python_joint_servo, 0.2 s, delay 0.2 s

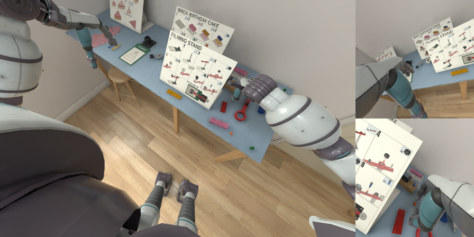R joints 60 49 -59 121 23 -83 77, 641 -167 106, 3 8 -100, 97 -23 1, 11, tips 24 36 133, 26 80 135, 9 54 93. L joints 16 56 30 136 61 -96 24, 494 449 344, 0 0 -100, -100 0 0, 119, tips 21 14 152, 30 -130 154, 6 -130 154. Torso joints 496. Base. Camera 162 19 679, 39 13 -91, 31 -95 0
right.servo_j([1.041, 0.852, -1.023, 2.121, 0.396, -1.441, 1.340])
right.gripper.move(0.011)
right.move_thumb(0.024, 0.036, 0.133)
right.move_index(0.026, 0.080, 0.135)
right.move_middle(0.009, 0.054, 0.093)
left.servo_j([0.280, 0.985, 0.523, 2.367, 1.068, -1.677, 0.418])
left.gripper.move(0.119)
left.move_thumb(0.021, 0.014, 0.152)
left.move_index(0.030, -0.130, 0.154)
left.move_middle(0.006, -0.130, 0.154)
torso.move(0.496)
base.move(0.000, 0.000, 0.000)

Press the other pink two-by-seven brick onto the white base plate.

right.servo_j([0.921, 0.917, -1.084, 2.278, 0.287, -1.423, 1.392])
left.servo_j([0.279, 0.985, 0.521, 2.367, 1.067, -1.677, 0.418])
